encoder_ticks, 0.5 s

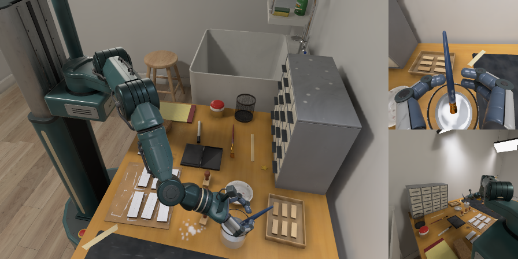R joints 16 35 76 66 102 50 -49, 656 -335 123, 91 8 -41, 9 -100 0, 21, tips 0 -18 108, 10 18 109, -10 17 110. Torso joints 684. Camera 580 -717 746, -14 74 -66, 98 19 0
2234,2441,2915,2799,3205,2622,1489,21,0,-18,108,10,18,109,-10,17,110,684

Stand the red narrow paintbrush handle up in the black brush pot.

2213,2512,2740,2971,3099,2673,1515,22,0,-18,108,10,18,109,-10,18,110,684
